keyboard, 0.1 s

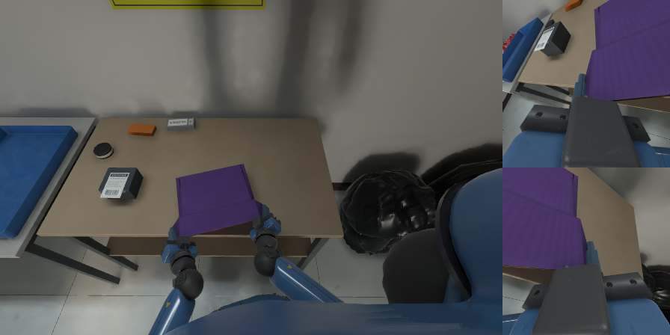R 47 765 357, 1 44 90, 75 -60 29, 7. L -263 765 274, -45 44 78, 79 60 12, 7. Base. Camera 848, 0 81 58, 100 0 0

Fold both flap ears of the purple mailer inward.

R> a3 f5 s1 j5 x7 L> d4 f5 i2 q1 l4 x6
